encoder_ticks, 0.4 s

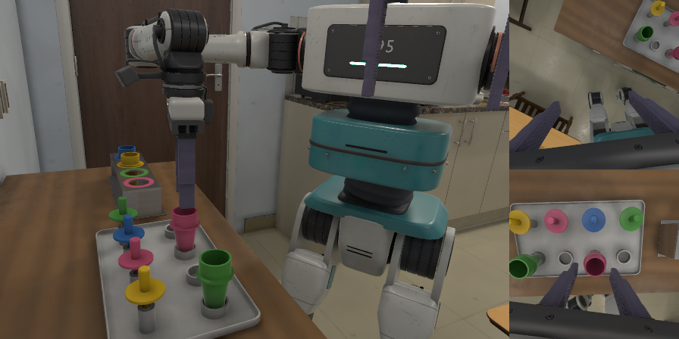R joints 87 54 -83 115 91 -95 105, 410 -229 127, 0 0 -100, -69 -73 1, 60. L joints 128 33 -93 107 126 -98 75, 356 112 327, 0 0 -100, 0 -100 0, 128. Torso joints 343. Base. Camera 848 163 367, -82 -48 -32, -52 85 5
3040,2661,1103,3357,3078,964,3237,60,3502,2424,993,3260,3477,934,2904,128,343,0,0,2048

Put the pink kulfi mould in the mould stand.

3021,2668,1097,3362,3059,984,3234,60,3502,2423,993,3259,3477,934,2904,128,343,0,0,2048
